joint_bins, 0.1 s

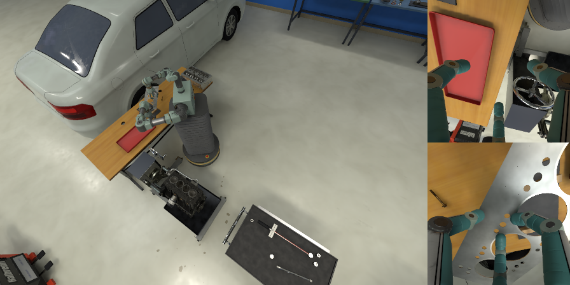R joints 61 59 -58 109 123 -126 89, 454 -348 958, 0 0 -100, 100 0 0, 42, tips 0 -33 145, 22 16 144, -21 16 144. L joints 94 19 -97 112 112 -101 124, 461 27 992, 17 0 -99, -99 0 -17, 94, tips 0 55 147, 48 -28 146, -48 -27 146. Torso joints 413. Base. Camera -280 1285 2515, 3 -50 -87, -99 8 -9

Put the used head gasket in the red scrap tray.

129 128 127 130 129 127 130 48 128 128 128 128 128 128 128 128 128 128 129 128 130 127 128 129 169 128 128 128 128 128 128 128 128 128 128 122 137 134
